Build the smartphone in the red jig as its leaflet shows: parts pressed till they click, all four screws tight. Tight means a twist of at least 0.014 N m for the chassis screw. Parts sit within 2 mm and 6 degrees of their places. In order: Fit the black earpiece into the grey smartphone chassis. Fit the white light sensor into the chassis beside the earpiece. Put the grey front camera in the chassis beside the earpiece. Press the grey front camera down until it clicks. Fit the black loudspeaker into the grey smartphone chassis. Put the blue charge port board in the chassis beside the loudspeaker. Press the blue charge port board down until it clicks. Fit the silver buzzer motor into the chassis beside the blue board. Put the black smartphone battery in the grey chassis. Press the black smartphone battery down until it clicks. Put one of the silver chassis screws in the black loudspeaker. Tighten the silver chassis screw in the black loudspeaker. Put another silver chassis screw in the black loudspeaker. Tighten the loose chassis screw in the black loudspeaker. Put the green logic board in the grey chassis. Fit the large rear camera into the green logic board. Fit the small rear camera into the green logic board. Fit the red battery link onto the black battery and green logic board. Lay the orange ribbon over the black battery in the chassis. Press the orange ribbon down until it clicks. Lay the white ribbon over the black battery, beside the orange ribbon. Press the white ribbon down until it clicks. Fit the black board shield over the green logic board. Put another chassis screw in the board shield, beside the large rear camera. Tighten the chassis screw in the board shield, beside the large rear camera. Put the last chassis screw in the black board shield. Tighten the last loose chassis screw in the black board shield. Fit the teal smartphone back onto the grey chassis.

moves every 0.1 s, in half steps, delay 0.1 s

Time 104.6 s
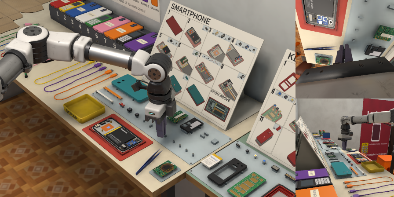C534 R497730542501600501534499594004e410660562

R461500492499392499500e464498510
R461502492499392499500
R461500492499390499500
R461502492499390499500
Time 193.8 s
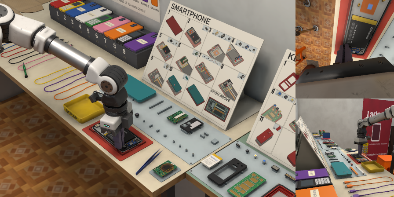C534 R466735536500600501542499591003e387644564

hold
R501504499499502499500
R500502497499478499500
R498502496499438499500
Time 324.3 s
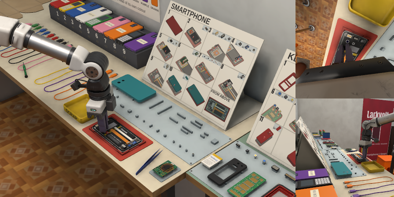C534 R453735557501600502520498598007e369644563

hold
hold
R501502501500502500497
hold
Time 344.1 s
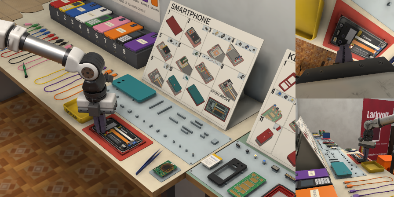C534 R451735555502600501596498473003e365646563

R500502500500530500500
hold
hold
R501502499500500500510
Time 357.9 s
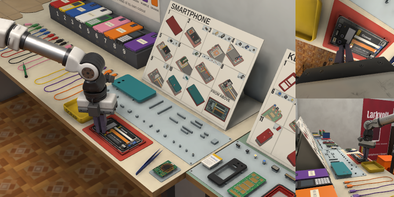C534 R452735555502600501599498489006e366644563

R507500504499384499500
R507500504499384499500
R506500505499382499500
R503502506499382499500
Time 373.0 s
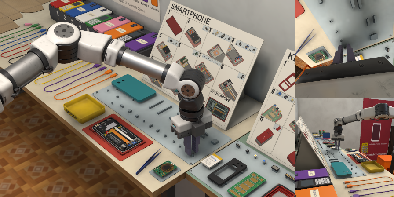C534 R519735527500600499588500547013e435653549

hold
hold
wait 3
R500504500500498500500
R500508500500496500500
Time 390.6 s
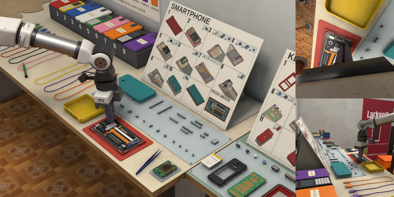C534 R458735568502600500545499589003e371648565

R500504500501628501500
R500504500501626501500
R500504500501628501500
R499504501501628499500
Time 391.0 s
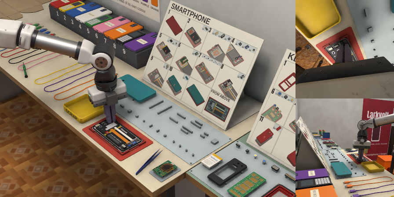C534 R458735568501600499597499524003e371650565

R499504501501628499500
R500504503503626500500
R500504503501626501500
R500504503501628501500
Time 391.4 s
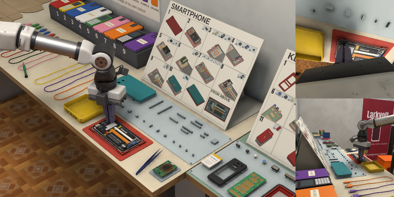C534 R458735568501600499587499450003e370652565

R500504503503628500500
R501504501503602500500
R501504501501556501500
R501504501500518500500
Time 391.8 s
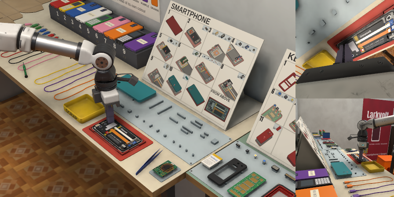C534 R458735568500600500529500404003e370653565

hold
hold
R501504501500500500505
hold
R501502501
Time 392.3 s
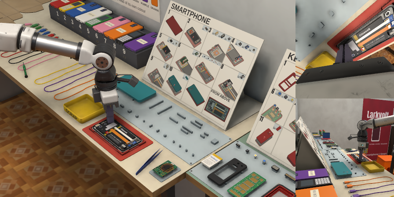C534 R458735568500600499526499403003e371653565

hold
R501502501500492500500
R501502501500452500500
R501502501500406500500
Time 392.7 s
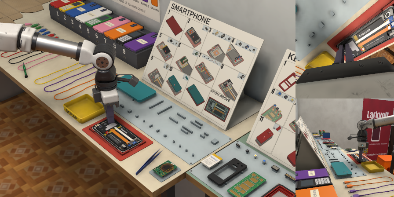C534 R458735568500600499536499407007e371653565

R500500500500380500500
R500498500499374499500
R501498499499374499500e496496499
R501498499499374499500
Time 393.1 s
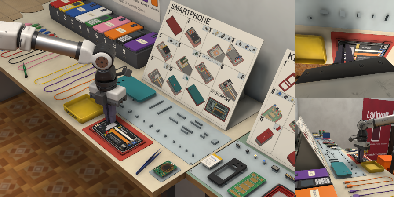C534 R458735568501600499590499455007e371652565

R501500499499374499500
R501500501499374499500
R501500501499374499500
R501500501499374499500
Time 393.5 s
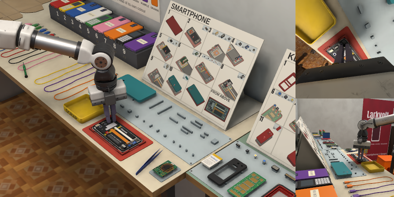C534 R458735568502600500592498540007e370650565

R500500500499374499500
R500500500499374499500
R500498500499374499500
R501500501499374499500
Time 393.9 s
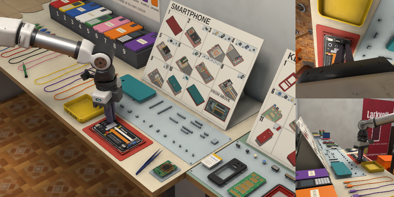C534 R458734568502600501518498598007e371647564

R500500503499374499500
R499500501499374499500
R499498501499374499500
R500500500499374499500
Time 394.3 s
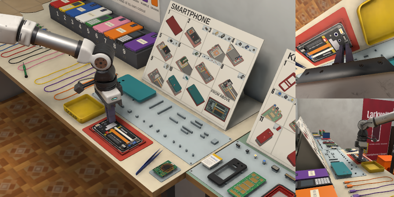C534 R458734569502600502445499584007e372645564

R499500501499374499500
R499500501499376499500
R499500499499376499500
R499500499499374499500
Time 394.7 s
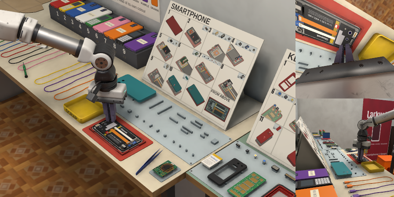C534 R458734569501600502401500513007e374641563

R499500499499374499500
R500500500499374499500
R500504500499374499500
R500504500499382499500
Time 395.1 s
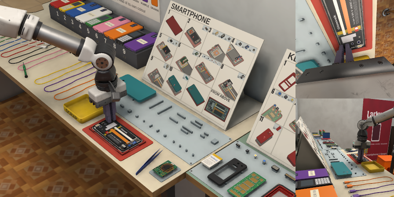C534 R458735569500600502427501432007e376638562

R500504500499422499500
hold
R500502500500494500500
hold
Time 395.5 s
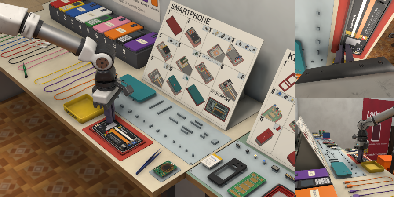C534 R458735568500600501464501407007e378635562

hold
R501502501500502500497
hold
hold
R500502500500500500500
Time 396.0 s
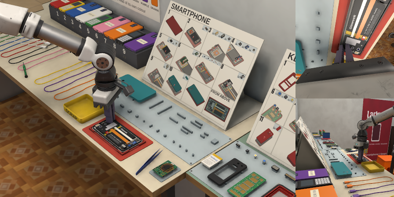C534 R458735568499600501464500407007e378635562

R501502501
hold
hold
R501502501500500500507
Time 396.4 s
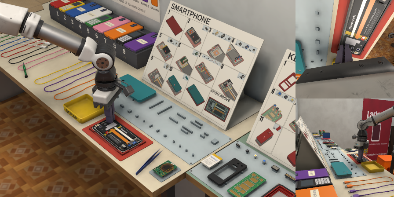C534 R458735568499600501464500407003e378635562

R501502501500526500500
R501502501500572500500
R503502500501610499500
R503502500503626500500
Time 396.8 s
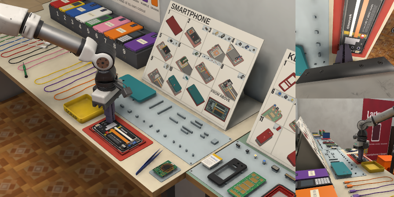C534 R458735568499600500446500416003e378636562

R503502500503628500500
R501504501501628501500
R501504501501628501500
R503504500503628500500
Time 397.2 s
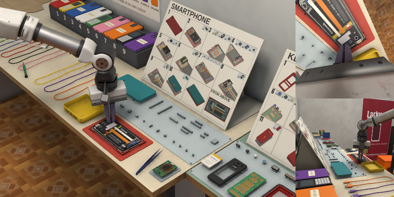C534 R458735568500600502401500486003e375640563

R503504500501628499500
R503504500500628500500
R503504500501628501500
R503504500503628500500
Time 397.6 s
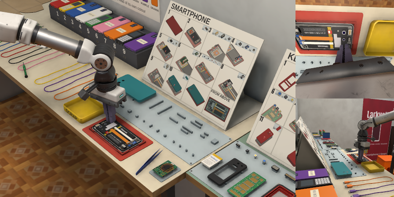C534 R458735568501600502425500567003e373643564

R503504500501628499500
R501504499500628500500
R501504499501628501500
R501504499501628501500
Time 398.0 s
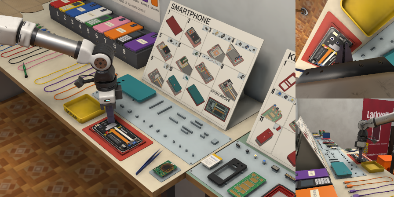C534 R458735568502600501503499600003e372646564

R500504500503628500500
R500504500500628500500
R500504500500628500500
R500504500501628501500
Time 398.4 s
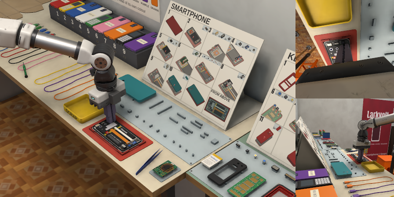C534 R458735568502600500578499562003e371649565

R500504500503626500500
R500504500503626500500
R501504501500628500500
R501504501500628500500
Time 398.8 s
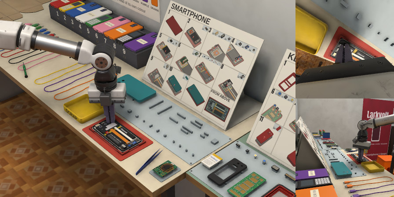C534 R458735568501600499598499481003e371651565

R501504501501628501500
R501504501503628500500
R501504501501602499500
R503504500499556499500
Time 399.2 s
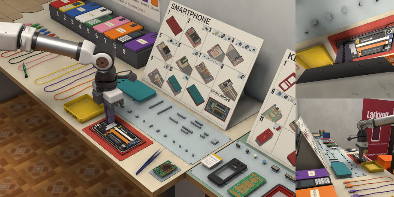C534 R458735568499600500548500413003e371653565

R503504500500518500500
hold
hold
R503504500499500499510
